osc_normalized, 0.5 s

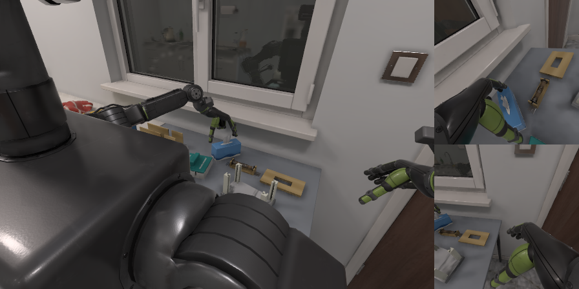R 437 -427 204, 13 56 -82, 98 -22 1, 96, tips 15 -12 123, 21 106 124, 4 106 125, -13 107 122, -28 104 102. L 640 45 113, -12 -19 -97, -81 58 -2, 96, tips 15 12 123, 24 -106 124, 6 -106 125, -10 -40 66, -21 -39 59. Base. Camera -67 -248 541, 78 35 -52, 43 -90 3

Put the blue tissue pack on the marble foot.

[0.000, 0.000, 0.000, 0.000, 0.000, 0.000, -1.00, 0.000, 0.000, 0.000, 0.000, 0.000, 0.000, 0.000, 0.000, 0.000, 0.000, 0.000, 0.000, 0.000, 0.000, 0.000, 0.030, -0.010, 0.261, -0.037, -0.009, 0.139, -1.00, 0.000, 0.000, 0.000, 0.000, 0.000, 0.000, 0.000, 0.000, 0.000, 0.000, 0.000, 0.000, 0.000, 0.000, 0.000, 0.000, 0.000, 0.000]
